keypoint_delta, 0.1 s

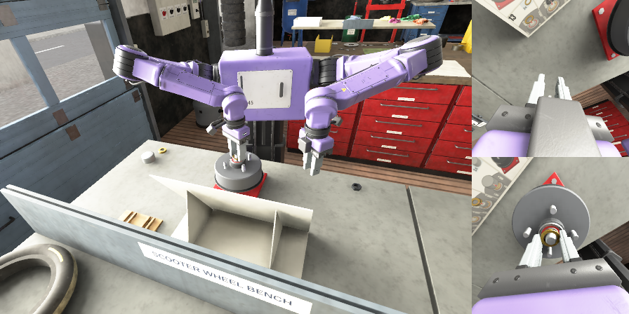R -28 520 731, 0 100 0, -63 0 78, 37. L 203 490 595, 0 100 0, -40 0 92, 25. Base. Camera 672, -4 59 81, 100 7 0

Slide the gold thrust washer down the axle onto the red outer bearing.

R500506500493500508506500493 L500500500
